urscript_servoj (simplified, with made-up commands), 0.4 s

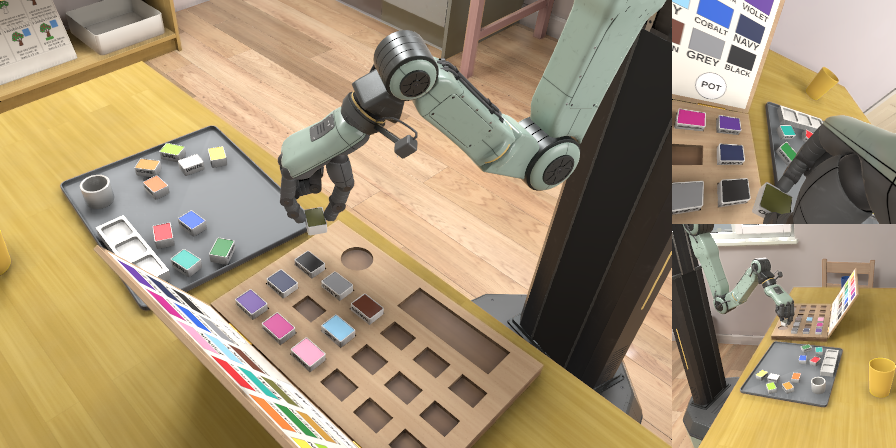R joints 6 6 129 -11 -100 12, 545 -73 964, 0 -1 -100, 92 -40 0, 13, tips 20 33 148, 20 78 150, 8 53 78, -14 51 69. Torso joints 663. Base. Camera 865 564 1607, -36 -64 -68, -87 49 0
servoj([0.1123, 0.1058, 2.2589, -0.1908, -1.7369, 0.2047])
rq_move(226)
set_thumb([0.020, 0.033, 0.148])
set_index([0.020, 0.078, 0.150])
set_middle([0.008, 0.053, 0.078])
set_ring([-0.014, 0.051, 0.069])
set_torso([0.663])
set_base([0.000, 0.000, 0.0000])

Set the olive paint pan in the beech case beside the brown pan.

servoj([-0.0709, 0.0725, 2.2969, -0.1222, -1.7324, 0.1413])
rq_move(255)
set_thumb([0.020, 0.038, 0.147])
set_index([0.021, 0.073, 0.149])
set_ring([-0.014, 0.050, 0.069])
